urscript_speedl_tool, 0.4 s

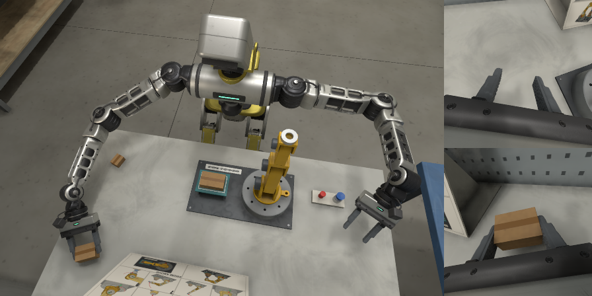R -467 919 114, 23 50 -83, -96 0 -27, 64. L 406 822 161, -46 71 -54, -76 0 65, 54. Base. Camera 973, -1 87 49, 100 1 0

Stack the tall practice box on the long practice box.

speedl(in_tool([0.065, -0.156, -0.057, -0.18, -0.01, 0.10]), a=5) # right
rq_move(129) # right
speedl(in_tool([0.000, 0.000, 0.000, 0.00, 0.00, 0.00]), a=5) # left
rq_move(129) # left
set_base([0.000, 0.000, 0.000])
